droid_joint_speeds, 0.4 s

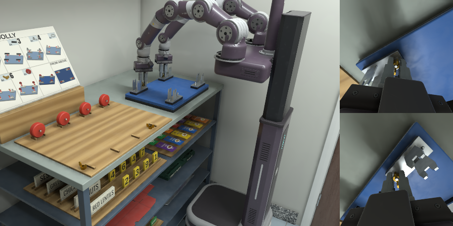R joints -10 63 21 55 -1 40 50, 565 -106 69, 1 0 -100, -65 -76 0, 15. L joints -9 64 20 56 0 40 -31, 564 104 69, 1 0 -100, -65 -76 0, 15. Torso joints 860. Base. Camera -363 1433 634, 45 -79 -42, -86 -51 5

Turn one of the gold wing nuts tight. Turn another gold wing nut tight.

[0.00, 0.01, -0.01, -0.01, -0.01, 0.01, 1.62, 0.54, 0.00, 0.01, -0.01, -0.02, 0.00, 0.02, -1.61, 0.54, 0.000, 0.000, 0.000, 0.000]
